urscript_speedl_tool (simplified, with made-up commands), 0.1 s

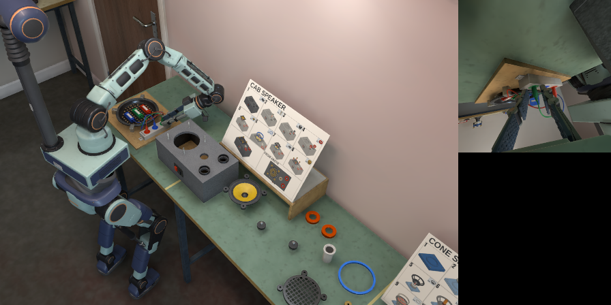R -278 1471 1607, -83 55 0, 0 0 -100, 30. Base. Camera 1532, 1 72 69, 100 -1 0

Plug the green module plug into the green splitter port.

speedl(in_tool([-0.041, 0.001, -0.119, 0.00, 0.00, 0.00]), a=5)
rq_move(199)
set_base([0.000, 0.000, 0.00])
